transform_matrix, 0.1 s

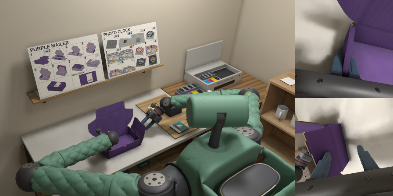R 755 -192 73, 14 72 -68, 0 -69 -72, 60. L 777 105 21, 61 0 -79, -1 -100 0, 9. Base. Camera -456 705 1285, 67 -50 -55, -58 -81 4
right matrix: 0.991 -0.001 0.136 0.755 -0.099 -0.691 0.716 -0.192 0.093 -0.723 -0.685 0.073; gripper: 0.060
left matrix: 0.792 -0.009 0.611 0.777 -0.009 -1.000 -0.004 0.105 0.611 -0.002 -0.792 0.021; gripper: 0.009
base: 0.000 0.000 0.000

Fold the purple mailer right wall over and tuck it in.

right matrix: 0.991 0.000 0.136 0.754 -0.098 -0.692 0.716 -0.193 0.094 -0.722 -0.685 0.072
left matrix: 0.767 -0.001 0.642 0.778 -0.003 -1.000 0.002 0.105 0.642 -0.003 -0.767 0.013; gripper: 0.000
